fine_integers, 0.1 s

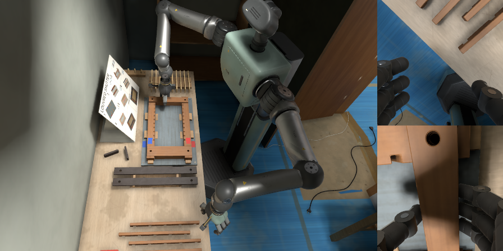R 375 -272 46, -1 -1 -100, -34 -94 1, 34, tips 0 -26 145, 23 26 146, 0 26 146, -23 26 146. L 454 505 135, 0 -1 -100, 36 -93 0, 72, tips 0 46 145, 23 -44 147, 0 -44 146, -23 -44 147. Base. Camera 778 746 1289, -30 -51 -81, -91 40 9
37478,-27186,4642,30821,-5478,-53,3388,0,-2602,14450,2303,2557,14644,0,2557,14646,-2303,2556,14649,45402,50459,13549,30814,5807,-73,7226,0,4643,14476,2303,-4389,14671,0,-4353,14649,-2303,-4421,14670,0,0,0

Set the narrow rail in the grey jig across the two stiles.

37545,-27272,4187,30851,-5445,-250,1896,0,75,13385,2303,831,14147,0,829,14147,-2303,868,14154,45394,50471,13544,30814,5806,-74,7220,0,4686,14477,2303,-4459,14663,0,-4388,14650,-2303,-4526,14660,-1,8,1
